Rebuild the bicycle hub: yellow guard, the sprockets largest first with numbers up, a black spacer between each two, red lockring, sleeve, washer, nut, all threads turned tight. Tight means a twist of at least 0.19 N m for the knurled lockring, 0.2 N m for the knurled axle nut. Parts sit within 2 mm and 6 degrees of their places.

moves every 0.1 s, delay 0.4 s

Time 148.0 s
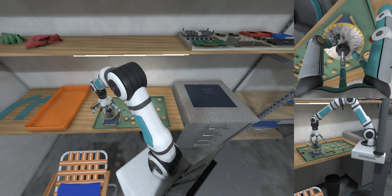C545 R421660377500600500497500600056t500464646i610464632m522529646r479529646l392465633e485547316

R502494499500502500500t500498500i504499497m501501500r499502500l501500501
R503486500500503500500t500492501i506498494m505507501r495507501l496499497
R506474501500504500500t500488501i506498495m507510501r493510501l495498496
R511469503500506500500t500490501r494509501l495499496
R520477507500506501500l497499497
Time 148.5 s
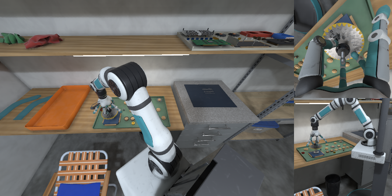C545 R421660377500600500497500600048t500468645i606466636m519526645r481526646l394465634e485546316

R529492511500506500500i501500499
R539506514500506500500r499501500
R545514516500506500500
R549519517500506500500
R548521518500506500500
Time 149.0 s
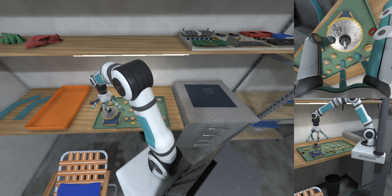C545 R425650378500600500505500600072t500456647i612463629m526535646r474536647l388464630e490543313

R548522517500506499500
R548522517500507499500
R548522517500507500500
R547523517500506500500
R546523516501506499500
